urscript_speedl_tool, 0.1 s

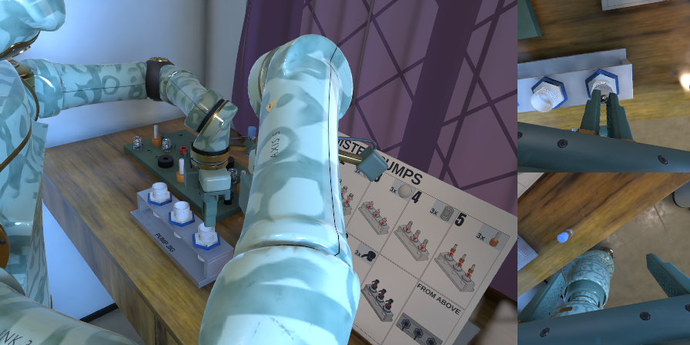R 47 331 373, 0 100 0, 33 0 -94, 110. L -55 495 676, 0 100 0, 34 0 -94, 10. Base. Camera 614, 4 50 87, 100 -8 0

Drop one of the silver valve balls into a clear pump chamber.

speedl(in_tool([0.000, 0.000, 0.000, 0.00, 0.00, 0.00]), a=5) # right
rq_move(0) # right
speedl(in_tool([-0.016, -0.008, 0.036, 0.00, 0.00, 0.00]), a=5) # left
rq_move(254) # left
set_base([0.000, 0.000, 0.00])
